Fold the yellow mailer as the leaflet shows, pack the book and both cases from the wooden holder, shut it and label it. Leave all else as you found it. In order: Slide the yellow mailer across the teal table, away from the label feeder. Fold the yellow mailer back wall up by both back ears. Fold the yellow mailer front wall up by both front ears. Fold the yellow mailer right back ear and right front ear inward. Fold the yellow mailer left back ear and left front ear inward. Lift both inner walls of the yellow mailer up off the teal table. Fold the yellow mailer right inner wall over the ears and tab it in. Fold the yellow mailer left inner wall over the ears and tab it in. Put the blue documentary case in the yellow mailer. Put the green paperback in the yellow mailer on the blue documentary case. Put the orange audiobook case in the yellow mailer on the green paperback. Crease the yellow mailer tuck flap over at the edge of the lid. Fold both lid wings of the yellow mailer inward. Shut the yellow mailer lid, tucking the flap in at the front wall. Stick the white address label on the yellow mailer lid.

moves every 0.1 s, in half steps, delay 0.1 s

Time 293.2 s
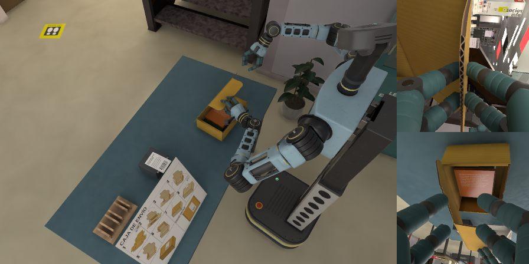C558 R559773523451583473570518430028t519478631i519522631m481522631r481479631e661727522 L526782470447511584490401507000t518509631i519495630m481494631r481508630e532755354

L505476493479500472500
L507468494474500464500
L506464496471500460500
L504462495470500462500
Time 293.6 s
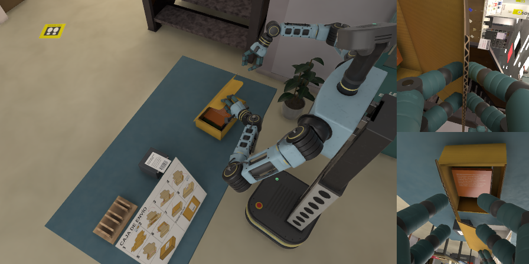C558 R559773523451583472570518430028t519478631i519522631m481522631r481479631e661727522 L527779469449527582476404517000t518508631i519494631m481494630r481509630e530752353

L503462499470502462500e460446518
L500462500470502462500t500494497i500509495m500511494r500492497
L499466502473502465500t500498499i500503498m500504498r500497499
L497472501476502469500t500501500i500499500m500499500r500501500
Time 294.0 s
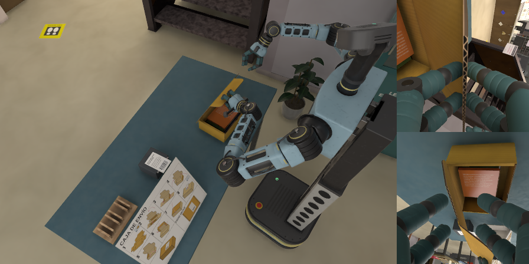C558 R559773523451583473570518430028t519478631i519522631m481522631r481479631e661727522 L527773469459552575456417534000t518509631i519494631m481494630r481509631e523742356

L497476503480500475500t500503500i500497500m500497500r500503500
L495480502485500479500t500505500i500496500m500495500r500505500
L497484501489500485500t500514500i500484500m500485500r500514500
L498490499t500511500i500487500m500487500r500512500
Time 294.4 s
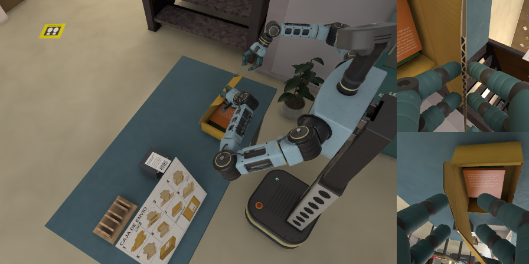C558 R559773523451583473570518430028t519478631i519522631m481522631r481479631e661727522 L526770470466564569446427541011t518515631i519488631m481488631r481515631e520738359

L501494498496500494500r500508500
Lm500496500r500502500
L501498498
hold
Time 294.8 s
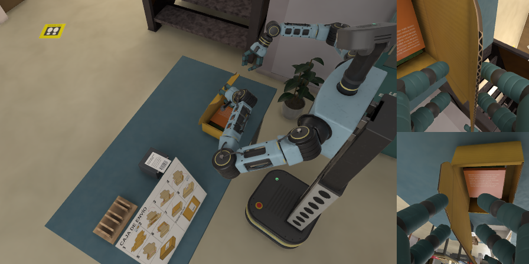C558 R559773523451583473570518430028t519478631i519522631m481522631r481479631e661727522 L526769470468566568444429543028t518522631i519478631m481479631r481523631e520737360

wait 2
R499498493500498500500 L505490487
R496498488 L510478476
L514466460
R497498490500498500500 L510460448501500498500
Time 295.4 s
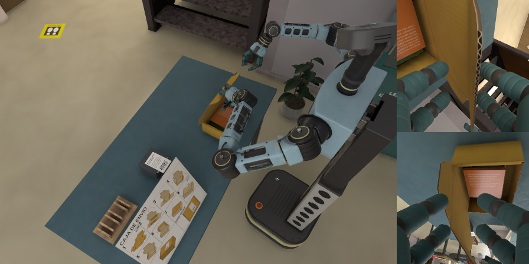C558 R559773522452583472570518431028t519478631i519522631m481522631r481479631e661727522 L527768468468566568444429542028t518522631i519478631m481479631r481522631e520736358

L488470433499500493500
L462484424496500488500
L437498416494500483500
L420508414493500480500
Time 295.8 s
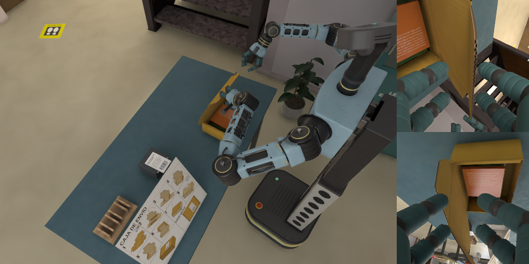C558 R559773522452583472571517431028t519478631i519522631m481522631r481479631e660727522 L525763458471568567441432543028t518522631i519478631m481479631r481522631e520730345

L416512421493500475500
L420516431492500473500
L427516445490500470500
L435518459489500468500
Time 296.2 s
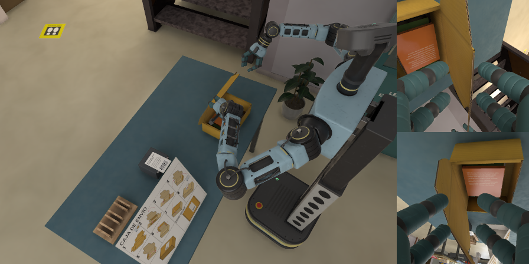C558 R558773521452583472571517431028t519478631i519522631m481522631r481479631e660727522 L512766445481574564432443546028t518522631i519478631m481479631r481522631e523723333

L443520475491500464500
L450522486490500461500
L457524495489500459500
L463524500489500459500
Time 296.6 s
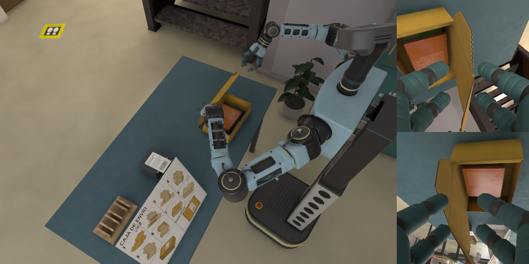C558 R558773522452583472571517431028t519478631i519522631m481522631r481479631e660727522 L502769441496580560423460549028t518522631i519478631m481479631r481522631e522723335

L469522503490500461500
L475518503491500468500
L484512502
hold
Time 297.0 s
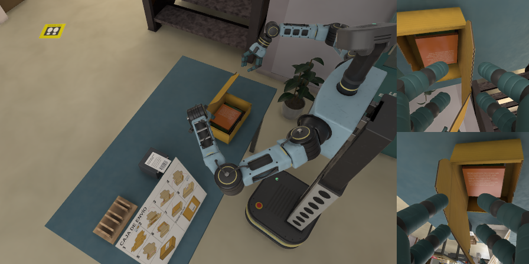C558 R558773522452583472571517431028t519478631i519522631m481522631r481479631e660727522 L497773442514582555416480551028t518522631i519478631m481479631r481522631e520725341

L500500500499500497500
hold
hold
hold
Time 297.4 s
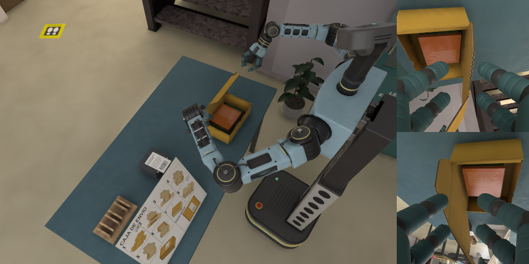C558 R558773522452583472571517431028t519478631i519522631m481522631r481479631e660727522 L497774442516582554416482551028t518522631i519478631m481479631r481522631e520725342

hold
hold
L503500499
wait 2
R488500508500498500500 L494500504500496500500
R474500517500496500500 L486500507500494500500
R454500529500492500500 L475498514500492500500
R440498536502490501500 L467498517500492500500
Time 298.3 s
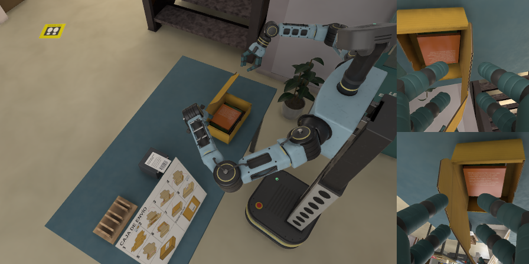C558 R557773523452583471571517432028t519478631i519522631m481522631r481479631e658728522 L496774442515583554415482550028t518522631i519478631m481479631r481522631e519726342

R440498536502492501500 L467498519500492500500
R449498529502494501500 L472500515500492500500
R469498518502496501500 L484500508
R485498509
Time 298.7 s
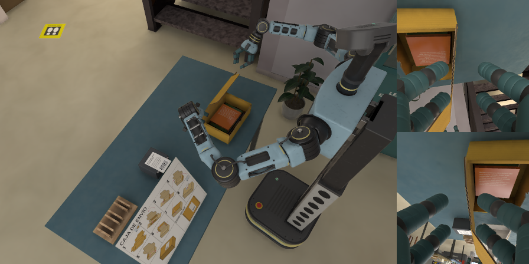C558 R547774529454583468575517436028t519478631i519522631m481522631r481479631e644729520 L490774446513583555413483546028t518522631i519478631m481479631r481522631e518727347

hold
hold
R503498499500500500500
hold
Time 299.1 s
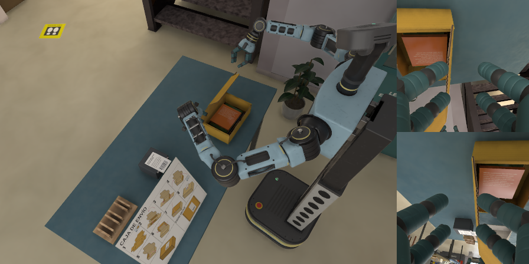C558 R545773530454583469575518436028t519478631i519522631m481522631r481479631e643729520 L489774446512583555412483545028t518522631i519478631m481479631r481522631e518727347

hold
R503498497 L503498499
R509498495500502500500 L505498498 B502498502
R516498493 L510498497500502500500 B505497505
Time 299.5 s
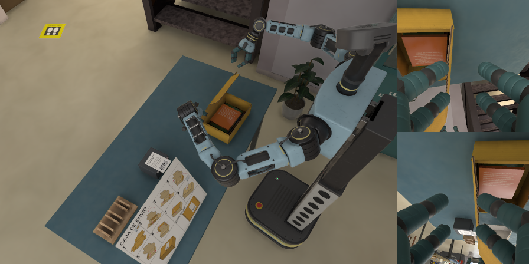C558 R545773530454583469575518436028t519478631i519522631m481522631r481479631e643729521 L489774446512583555412483545028t518522631i519478631m481479631r481522631e518727347

R521500491500504500500 L512498496 B507495508
R528502490500504500500 L516500498500504500500 B509493509
R532500485500506500500 L517500496500506500500 B511492510
R540498482500506500500 L521498496499506502500 B512491512
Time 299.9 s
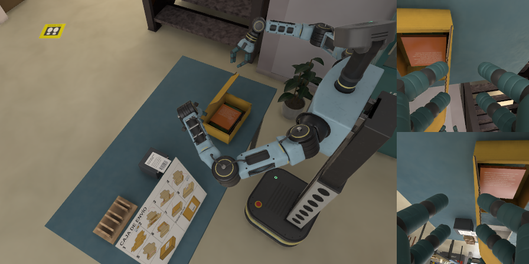C558 R544773530454583469575518437028t519478631i519522631m481522631r481479631e644729526 L489774446512583555412483544028t518522631i519478631m481479631r481522631e519727348

R542498480500506500500 L522498494500506500500 B512491513
R541498480500506500500 L523498492500506500500 B512491513
R541500480 L521498491500506500500 B511492512
R535500482498504499500 L520498493500506500500 B510492510
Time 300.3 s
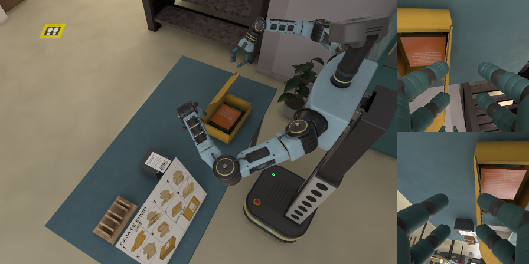C558 R544773530454583469575518437028t519478631i519522631m481522631r481479631e645729533 L489774446511583555412482544028t518522631i519478631m481479631r481522631e519726348

R531500482498504499500 L516500493500506500500 B509493509
R527498487 L515498495 B507495507
R519498490500502500500 B505497505
L506498496
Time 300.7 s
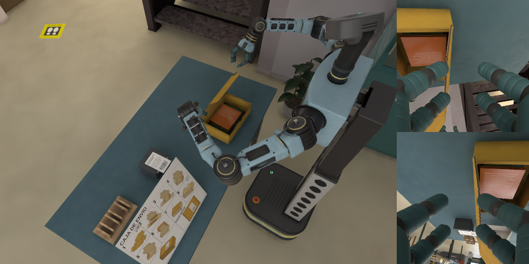C558 R545774530454583468575517437028t519478631i519522631m481522631r481479631e647728538 L489774446512583555412483545028t518522631i519478631m481479631r481522631e520726348

hold
hold
hold
hold
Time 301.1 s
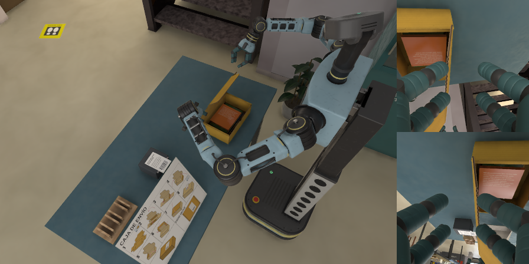C558 R545773530454583469575518437028t519478631i519522631m481522631r481479631e647728538 L489774446511583555412482545028t518522631i519478631m481479631r481522631e520726348

hold
R506514490505502509500t500502500i500498500m500498500r500502500 L513512499505498509500t500499500i500502500m500502500r500497500
R512528477510506517500t500505498i500492498m500493498r500507498 L527528498510498517500t500495499i500508498m500507498r500492498
R518548460516508526500t500501500i500499500m500499500r500501500 L544546498516496526500t501500500i500501500m500501500r500499500
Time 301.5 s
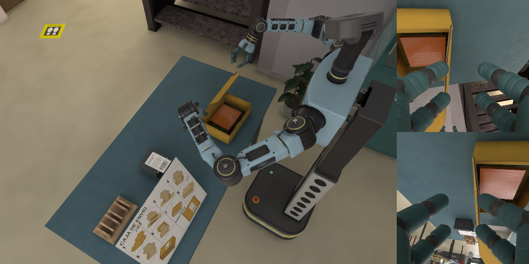C558 R545775529451582471574521436024t519480631i519520631m481520630r481481630e649728538 L490776446508582557413479544025t518521631i519480631m481481630r481520631e521727346

R519558452518510529500t500504499i500494499m500494499r500505499 L551554503518496529500t500497500i500505499m500505499r500494499
R503560456514506525500t500499501i500500501m500500501r500500501 L541558516516496524500t500498501i500500501m500500501r500500501
R484558465508504516500t500503499i500494499m500495499r500505499 L526556528t500498500i500503500m500503500r500497500
R471550480t500501500i500499500m500499500r500500501 L510550534506500507500t500501500i500498501m500498501r500501501
